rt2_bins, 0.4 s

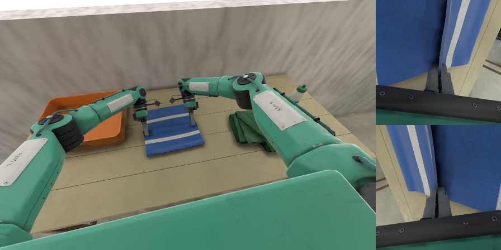R 617 -147 29, -67 -3 -74, 74 5 -67, 3. L 602 108 28, -67 -5 -74, -74 -4 68, 3. Base. Head -12 52. Camera 131 -16 658, 60 -13 -79, -21 -98 0

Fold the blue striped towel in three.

0 128 128 128 128 128 128 214 128 128 128 128 128 128 214 128 128 128 128 128
